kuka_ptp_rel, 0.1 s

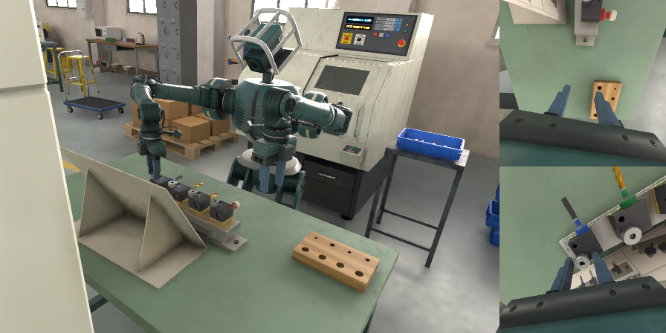R joints 105 37 -103 87 -78 87 -104, 516 -192 127, 0 0 -100, 48 88 0, 36. L joints 105 25 -84 46 -89 108 -89, 602 253 245, 0 0 -100, -93 36 0, 46. Torso joints 362. Base. Camera 1327 496 631, -84 -36 -41, -41 91 6

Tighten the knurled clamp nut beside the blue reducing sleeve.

R: PTP_REL {A1 -0.63, A2 0.01, A3 1.05, A4 -0.01, A5 -0.61, A6 0.63, A7 -12.10}
L: PTP_REL {A1 0.00, A2 0.06, A3 0.01, A4 0.06, A5 0.01, A6 -0.01, A7 0.01}
